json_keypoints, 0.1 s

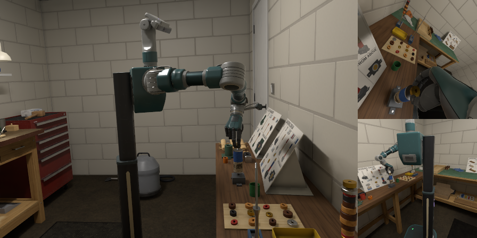R 420 -211 187, 0 1 -100, -58 -81 -1, 21, tips 16 28 124, 24 63 125, 7 65 126, -10 42 56, -22 42 51. Base. Camera -111 -1448 515, 20 97 -14, 98 -21 -5
{"arm": {"points": [419.9, -211.6, 307.2, 432.2, -194.0, 187.3, 408.1, -227.7, 187.1], "thumb": [15.7, 27.7, 124.2], "index": [24.4, 63.4, 125.2], "middle": [6.7, 64.8, 126.1], "ring": [-10.2, 41.6, 56.3], "little": [-21.7, 41.6, 50.7]}, "base": [0.0, 0.0, 0.000]}

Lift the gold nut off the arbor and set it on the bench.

{"arm": {"points": [420.1, -211.7, 307.4, 427.5, -199.7, 187.5, 412.4, -221.3, 187.3], "thumb": [15.7, 41.2, 120.3], "index": [22.3, 56.3, 123.3], "middle": [6.3, 54.5, 121.8], "ring": [-10.1, 43.4, 55.5], "little": [-21.5, 42.1, 51.0]}, "base": [0.0, 0.1, 0.000]}
